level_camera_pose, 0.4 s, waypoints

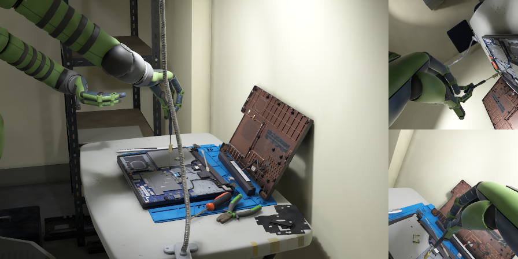R -67 404 1374, 25 93 27, 65 -37 66, 1, tips 17 33 146, 24 49 142, 6 50 141. L -224 396 1513, 98 0 -18, 18 -1 98, 26, tips 15 -20 147, 23 -62 144, 7 -62 144. Camera 597, 0 31 95, 100 0 0
R483601593525593527565463566001t500500500i500500500m500500500 L444599628598500482518499598026t500500500i500500500m500500500

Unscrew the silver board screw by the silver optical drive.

R483602593517593532548464580000t500514499i497489495m500493497 L444599628598500482518499598027t500501500
